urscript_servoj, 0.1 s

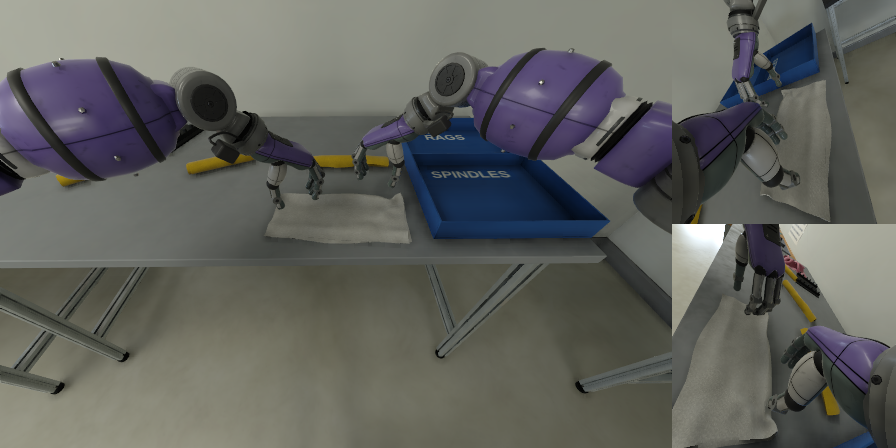R joints 120 35 -86 74 103 -59 -26, 627 -88 933, 0 -1 -100, 48 88 -1, 55, tips 15 12 125, 21 81 125, 4 82 125, -12 82 121. L joints 121 43 -89 96 96 -55 -11, 558 76 933, 0 1 -100, -47 88 1, 55, tips 15 -12 125, 21 -82 125, 4 -82 125, -13 -82 122. Torso joints 359. Base. Head 0 46. Camera 187 0 1239, 70 0 -72, 0 -100 0
servoj([2.0927, 0.6068, -1.5021, 1.2990, 1.7995, -1.0311, -0.4524]) # right
rq_move(109) # right
set_thumb([0.015, 0.012, 0.125]) # right
set_index([0.021, 0.081, 0.125]) # right
set_middle([0.004, 0.082, 0.125]) # right
set_ring([-0.012, 0.082, 0.121]) # right
servoj([2.1167, 0.7563, -1.5461, 1.6810, 1.6800, -0.9660, -0.1888]) # left
rq_move(109) # left
set_thumb([0.015, -0.012, 0.125]) # left
set_index([0.021, -0.082, 0.125]) # left
set_middle([0.004, -0.082, 0.125]) # left
set_ring([-0.013, -0.082, 0.122]) # left
set_torso([0.359])
set_base([0.000, 0.000, 0.0000])
set_head([0.0000, 0.8003])

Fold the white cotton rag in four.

servoj([2.0748, 0.5745, -1.4715, 1.2493, 1.8471, -1.0813, -0.5832]) # right
set_thumb([0.015, 0.012, 0.124]) # right
set_index([0.021, 0.082, 0.125]) # right
set_middle([0.004, 0.081, 0.125]) # right
set_ring([-0.012, 0.083, 0.121]) # right
servoj([2.0982, 0.7503, -1.5230, 1.6804, 1.7363, -0.9930, -0.3048]) # left
rq_move(108) # left
set_thumb([0.015, -0.011, 0.125]) # left
set_ring([-0.013, -0.083, 0.122]) # left
set_head([0.0000, 0.7979])
